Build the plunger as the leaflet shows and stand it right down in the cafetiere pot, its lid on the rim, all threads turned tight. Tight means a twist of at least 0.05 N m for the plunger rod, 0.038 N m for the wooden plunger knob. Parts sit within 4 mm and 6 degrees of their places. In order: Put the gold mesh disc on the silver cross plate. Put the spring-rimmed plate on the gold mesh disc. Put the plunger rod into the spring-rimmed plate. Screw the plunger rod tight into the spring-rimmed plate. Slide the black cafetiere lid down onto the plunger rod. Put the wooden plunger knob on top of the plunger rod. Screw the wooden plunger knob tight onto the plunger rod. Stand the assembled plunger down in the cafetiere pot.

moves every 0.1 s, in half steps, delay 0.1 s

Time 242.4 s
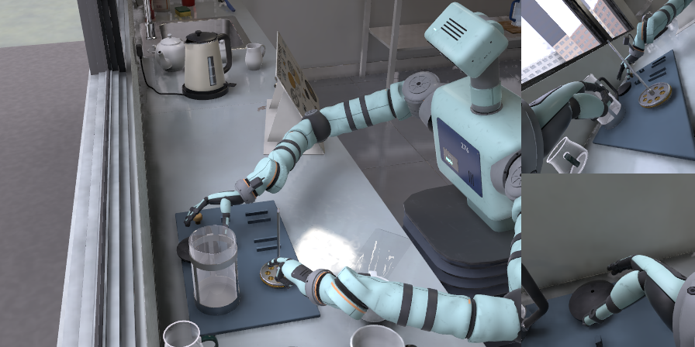C531 R461705527462558428409492541080t512490603i520589604m505590605e537682613 L506697465469587540566549443000t528434579i524408602m505466554e605674419

hold
L502496502
hold
R502496502
hold
L501494504
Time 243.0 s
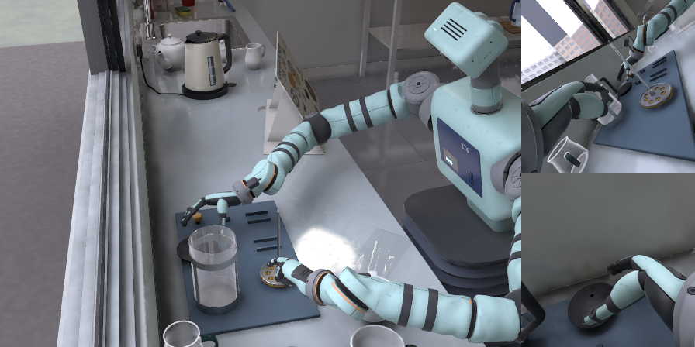C531 R460705527460556427410492543080t512490603i520589604m505590605e537683613 L506697465469586540566549443000t528434579i524408602m505466554e605674419

hold
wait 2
Rt500498500i500503499m500501500
Rt500492496i499510495m499506497
Rt500486492i498514492m499513492
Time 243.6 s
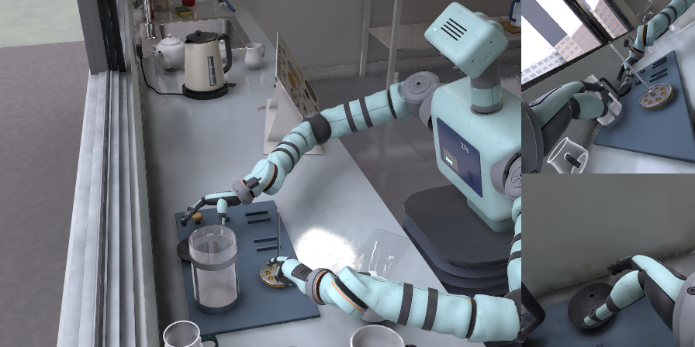C531 R460705527460556427410492543080t512488603i520590604m505590605e537683613 L506696466469586540566549443000t528434579i524408602m505466554e605673419

Rt499484489i498517488m498515490
Rt500487489i498514489m499515489
Rt500492493i499510492m499510492
Rt500496496i500505495
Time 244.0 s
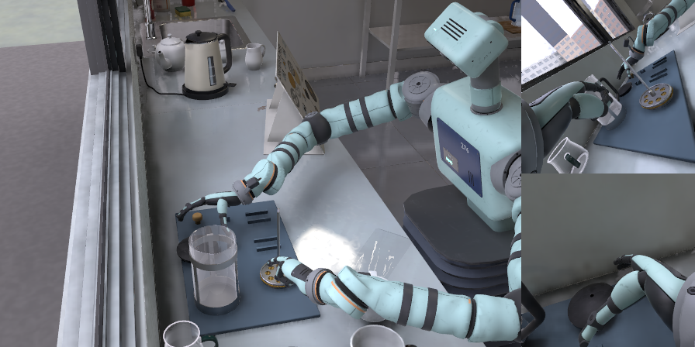C531 R460705527460556427410492543080t512472592i518607593m504607594e537683613 L506696466469586540566549443000t528434579i524408602m505466554e605673419

Rt501498498
Rt501501501i500494504m500498502
R499504494t501504504i500493505m500495504
R494512481t500504504m500495504
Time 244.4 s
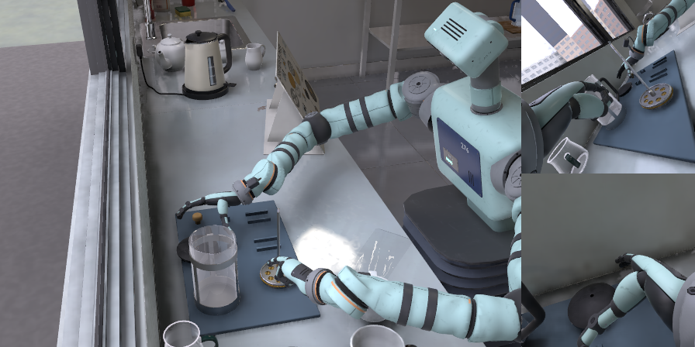C531 R460705527460556427410492543080t513470590i518608592m504609592e537683613 L506696466469586540566549443000t528434579i524408602m505466554e605673419

R491518475t500504503i500494504m500494504
R489524474t500502502m500495504
R493522479t500502501m500496503
R497518490t500502502
